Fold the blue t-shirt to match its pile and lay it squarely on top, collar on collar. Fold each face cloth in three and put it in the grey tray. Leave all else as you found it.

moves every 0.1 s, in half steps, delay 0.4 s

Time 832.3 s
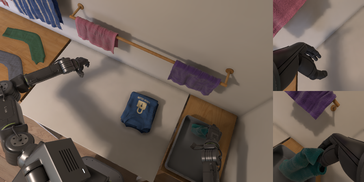C564 R608753318519591537540458582005t505534602i514550605m504554606r489549603l477547592e570705212 L439769412502600504456505410039t512486605i518435605m503435605r489434602l477433592e365722348

R482524466496500502500
R484524468496500502500
R482526469494500503500
R484528471494500503500
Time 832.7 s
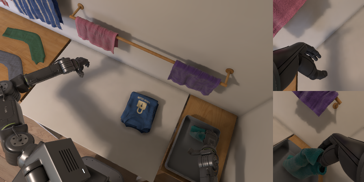C564 R605757311518592535541461583005t505533602i514550605m504553606r489549603l477547592e568703208 L439769412502600504456505410039t512486605i518435605m503435605r489434602l477433592e365722348

R484528471494500503500e494502489 Le500500500
R484528471494500503500
R485528472494500503500
R485530472493500504500
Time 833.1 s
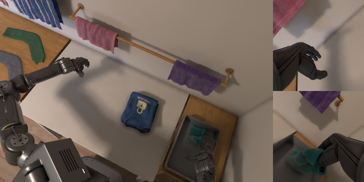C564 R602762306516593533541463583005t505533602i514549605m504553606r489549603l477547592e567700205 L439769412502600504456505410039t512486605i518435605m503435605r489434602l477433592e365722348

R484532473493500504500
R485532475494500503500
R485530475494500503500
R487530476493500502500
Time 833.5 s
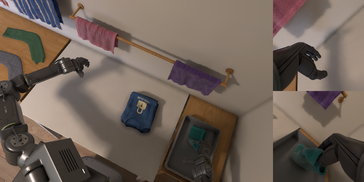C564 R600766301515594530541466585005t505533603i514549604m504553606r489549603l477547592e566700203 L439769412502600504456505410039t512486605i518435605m503435605r489434602l477433592e365722348

R488530478493500502500
R490530479492500503500
R488528480493502504500
R488528480493502504500
